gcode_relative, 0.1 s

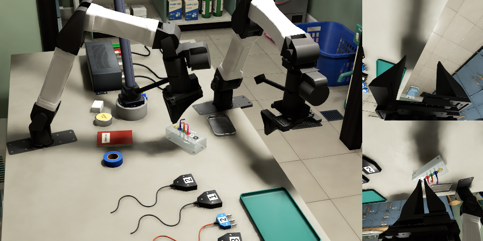R 238 47 104, 1 24 -97, -100 7 1, 8. L 398 293 112, 0 -2 -100, -6 100 -2, 75. Camera 1411 -442 889, -78 34 -53, 39 92 2

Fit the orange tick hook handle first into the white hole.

T1 G91 G1 X-5.6 Y8.9 Z-1.9 A0.0 B0.0 C0.6 S8.5
